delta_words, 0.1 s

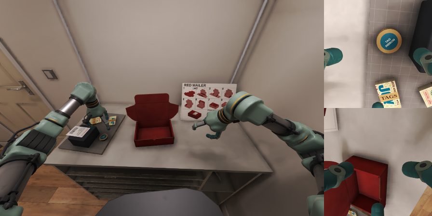R 205 413 366, -21 89 41, -42 30 -86, 69, tips 0 -42 146, 36 21 147, -37 21 147. L -372 495 470, 0 100 0, -89 0 -45, 98, tips 0 57 147, 49 -29 147, -49 -29 147. Base. Camera 634, 0 61 79, 100 0 0

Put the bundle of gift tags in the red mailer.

R right 3 near 1 tipaway 0 open 1t500500500i500500500m500501500 L right 2 up 1 near 1 tipaway 0 open 1t500500500i500500500m500500500 B507519484
